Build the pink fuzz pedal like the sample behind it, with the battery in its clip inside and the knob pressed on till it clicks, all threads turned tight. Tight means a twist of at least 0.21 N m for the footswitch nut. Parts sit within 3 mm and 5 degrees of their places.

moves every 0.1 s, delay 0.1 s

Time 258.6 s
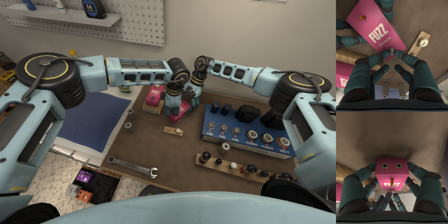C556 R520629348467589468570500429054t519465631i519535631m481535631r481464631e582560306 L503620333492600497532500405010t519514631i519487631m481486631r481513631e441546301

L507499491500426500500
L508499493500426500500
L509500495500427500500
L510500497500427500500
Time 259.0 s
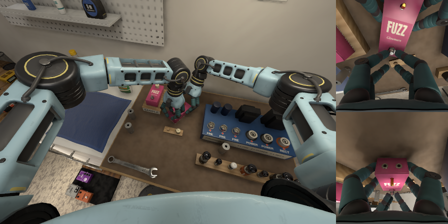C556 R520629348467589468570500429054t519465631i519535631m481535631r481464631e582560306 L506620330498600492597500475011t519513631i519487631m481486631r481513631e441545301

L510500500500427500500e504495500
L510499502500426500500
L508499504500426500500
L507499506500427500500
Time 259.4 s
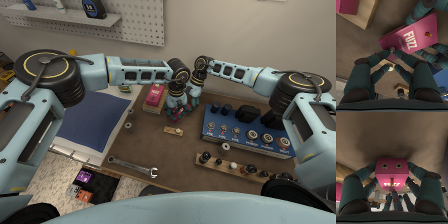C556 R520630348467589468570500429054t519465631i519535631m481535631r481464631e582561306 L509620331504600493586500550011t519514631i519487631m481486631r481513631e442544300

L505499508500427500500
L504499509500427500500
L501500509500426500500
L499499510501426500500
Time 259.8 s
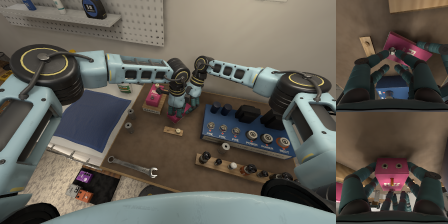C556 R520630348467589468570500429054t519465631i519535631m481535631r481464631e582561306 L511620334508600498516500599011t519513631i519487631m481486631r481513631e443541300

L496500509501427500500e507486497
L494499509500427500500
L492499507500427500500
L491499505500428500500
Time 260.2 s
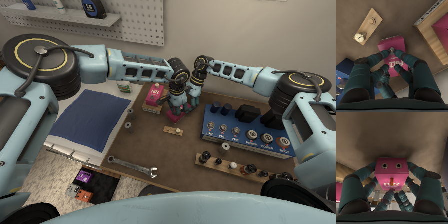C556 R520629348467589468570500429054t519465631i519535631m481535631r481464631e582560306 L510620338506600506426500567011t519513631i519487631m481486631r481513631e445536299

L491499503500436500500
L492500502501448500500
L495503500500467500500
L497505499
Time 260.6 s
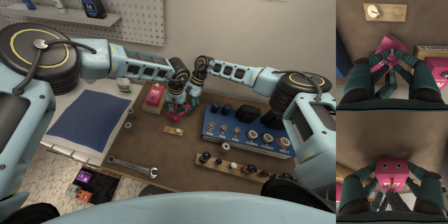C556 R520629348467589468570500429054t519465631i519535631m481535631r481464631e582560306 L507620339501600508400500508011t519513631i519487631m481486631r481513631e448532298

L498507499500495500500
Ri500476494m500476494r500523495 L499506499500502500500
L502504499500515500500
L504503498500531500500i500500501
